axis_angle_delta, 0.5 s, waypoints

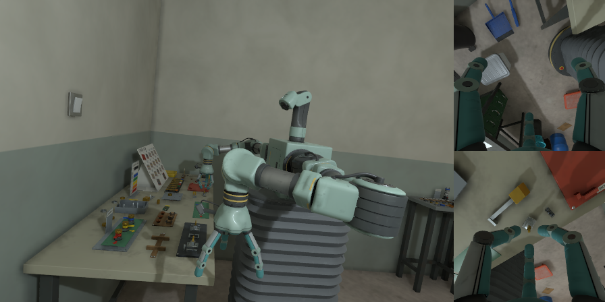R 369 -607 64, 0 0 -100, -93 -37 0, 34, tips 0 -25 146, 22 12 146, -22 12 146. L 301 421 151, 0 0 -100, 7 -100 0, 142, tips 0 82 147, 71 -41 147, -71 -41 147. Base. Camera 379 1004 488, -8 -99 -11, -99 7 11

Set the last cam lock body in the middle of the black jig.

right position: 0.1 0.0 -4.2; rotation: -0.91 0.40 -0.02 0.2; gripper: 3.4; thumb: 0.0 0.0 0.0; index: 0.0 0.0 0.0; middle: 0.0 0.0 0.0
left position: 0.0 0.0 0.0; rotation: -1.00 0.06 0.07 0.1
base: 0.0 0.0 0.0
